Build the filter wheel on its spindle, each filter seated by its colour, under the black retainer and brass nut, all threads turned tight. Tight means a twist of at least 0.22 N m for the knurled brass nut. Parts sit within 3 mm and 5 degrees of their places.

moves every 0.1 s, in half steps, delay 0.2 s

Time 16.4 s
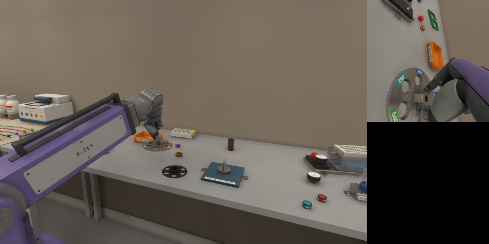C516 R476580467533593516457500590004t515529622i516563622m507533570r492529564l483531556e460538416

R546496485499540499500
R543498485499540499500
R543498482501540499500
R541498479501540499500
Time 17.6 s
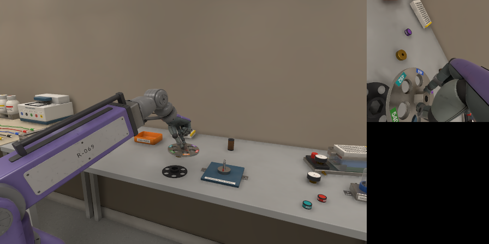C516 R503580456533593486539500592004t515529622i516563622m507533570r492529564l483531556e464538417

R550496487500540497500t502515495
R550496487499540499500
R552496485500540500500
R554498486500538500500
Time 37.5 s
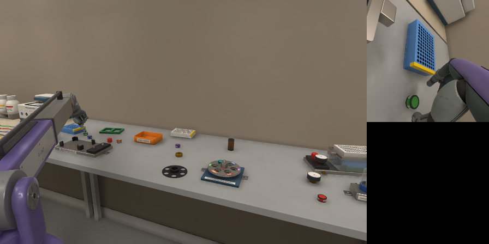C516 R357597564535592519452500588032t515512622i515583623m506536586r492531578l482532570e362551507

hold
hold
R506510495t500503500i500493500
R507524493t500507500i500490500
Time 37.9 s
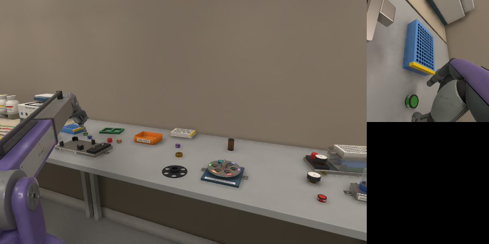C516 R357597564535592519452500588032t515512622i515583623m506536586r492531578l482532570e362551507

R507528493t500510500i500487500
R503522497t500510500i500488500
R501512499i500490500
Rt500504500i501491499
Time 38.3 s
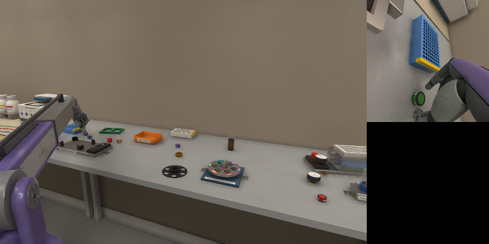C516 R358602563535592519452500588020t515520622i515572623m506536586r492531578l482532570e363555506

R500498497t500504500i500496500
Rt500507500i500497500
Rt500501499i499503500
Rt500504498i500497499m500500499r500500498l501500499
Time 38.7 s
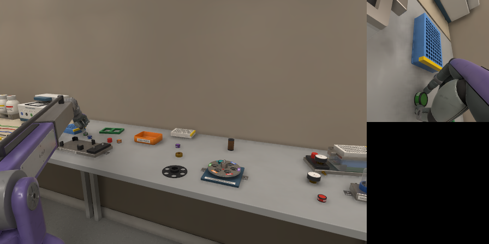C516 R358603563535592519452500588010t515525622i516563622m506536586r492531578l482532570e363556506

Rt501507497i501491498m500498496r500499496l501499496
Rt501510497i502488497l502499496
Ri502490498m501498496r500499496l502499496
R503492497m501498496r500499496l502500496
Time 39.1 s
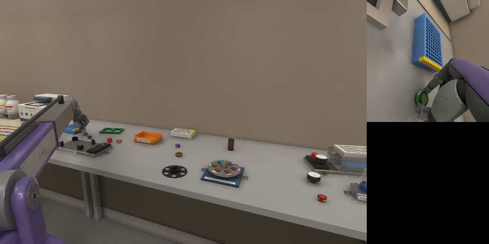C516 R358603563535592519452500588007t515527621i516563622m506535584r492531576l482532568e363556506

R504466496500502500500i501491498m501499496r500499496l501499496
R512436492t501510498m500499496r500499496l501499496
R537424475500504500500i501490498m500499496r500499496l500499496
R566432456500508500500m500499496r500499496
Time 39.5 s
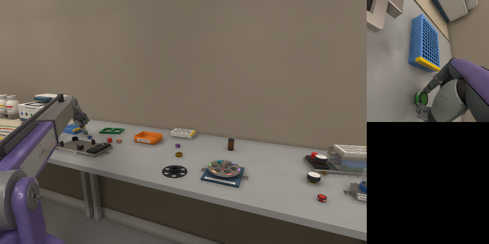C516 R358599563535592519453500588006t515527621i516562622m507533579r492530572l484531563e363554506

R588456442500510500500m500499496r500499496l500500498
R596480437500510500500t501510497m500499496r500499496l500501498
R599494434500510500500
R599498434500510500500t501511497m500500497r500500496l500501499
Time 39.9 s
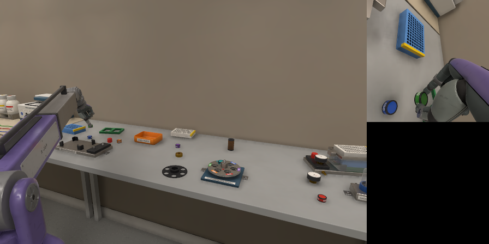C516 R372588554536592517457500590006t515527622i516562622m507532575r492528568l483530559e372544499

R599498434500510500500
R601498433499512499500
R601498435499512499500m500501498r500501498l501500500
R602498434499512499500
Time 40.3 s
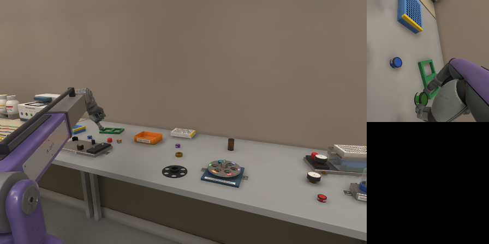C516 R392588540537592515464499593006t515526622i516561622m507532572r492528565l483531557e388544485

R602498434500512500500
R599498434500512500500
R601498433499512499500
R599496434499514499500
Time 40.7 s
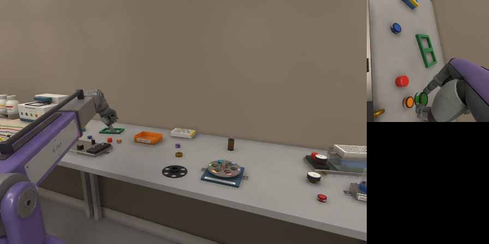C516 R413588527538592512472499596006t515526622i516561622m507533570r492529564l483531556e403544472

R601496435500514500500
R601498435500514500500
R599498434499512499500
R601498433499512499500
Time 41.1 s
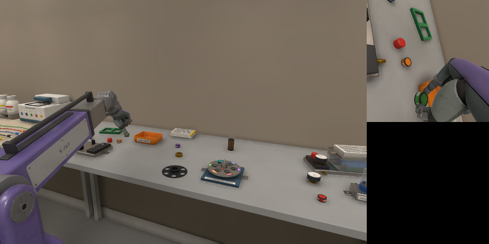C516 R434588514538592508480499598006t515526622i516561622m507533570r492529564l483531556e418545460

R602498434499512499500
R601498435500514500500
R601498435500514500500
R599498434499514499500
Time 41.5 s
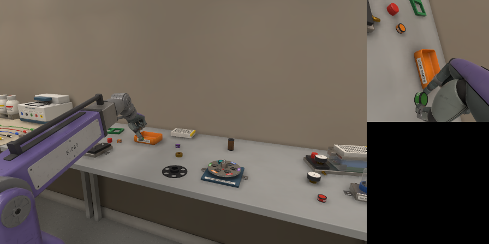C516 R454588501539592504489500599006t515526622i516561622m507533570r492529564l483531556e433545449

R601498435499512499500
R601498435499512499500
R601498435499512499500
R599498434499512499500
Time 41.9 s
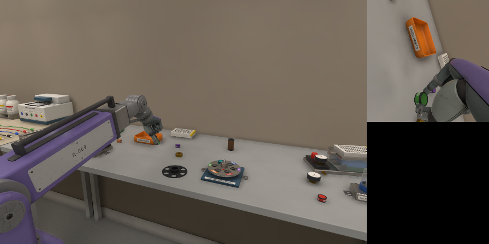C516 R475588487539592501498500600006t515526622i516561622m507533570r492529564l483531556e447545438

R601498433501512499500
R599498434501512499500
R601498435499512499500
R601498435499512499500
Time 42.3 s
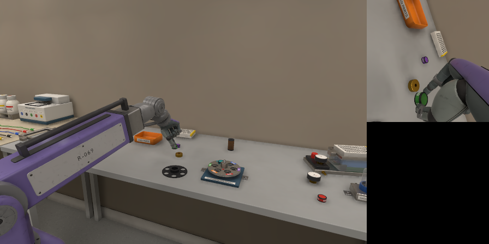C516 R495588474539592498506499600006t515526622i516561622m507533570r492529564l483531556e461545428

R601498435499510499500
R599500434499510499500
R596504437499510499500
R589512441500510500500
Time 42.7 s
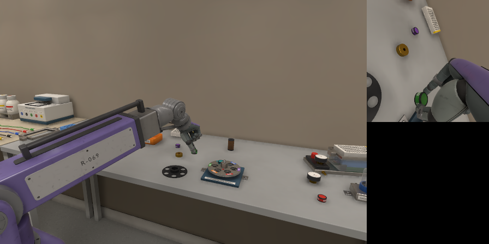C516 R516588461539592495513500599006t515526622i516561622m507533570r492529564l483531556e477545419

R566524456
R542534472499504499500
R519524488
hold
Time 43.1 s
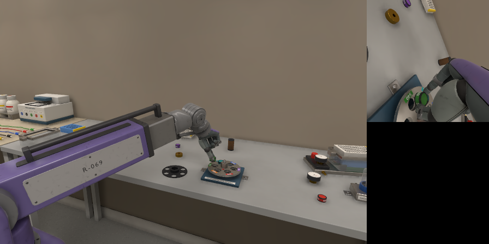C516 R532592450538592493518500598006t515526622i516561622m507533570r492529564l483531556e491547411

R499498499
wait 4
R499500501
hold
hold
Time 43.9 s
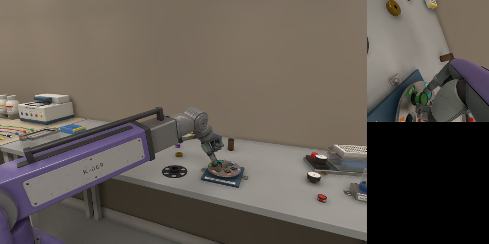C516 R533594449539592492519500598006t515526622i516561622m507533570r492529564l483531556e492550410

hold
R499500499
R497502500
R497506500
R500510500
